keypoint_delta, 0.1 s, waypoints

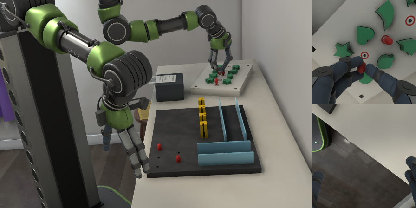R -128 481 757, 0 100 0, 63 0 -78, 126, tips 0 -75 146, 12 74 147, -12 74 147. L 208 572 1506, -5 100 -1, 92 5 38, 1, tips 0 9 145, 12 -10 147, -12 -7 146. Base. Camera 656, -4 42 90, 99 11 0

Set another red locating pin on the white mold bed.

R499500500501500499501500499 L501520503498500500506500504t500493497i500509497m500504498 B500500500
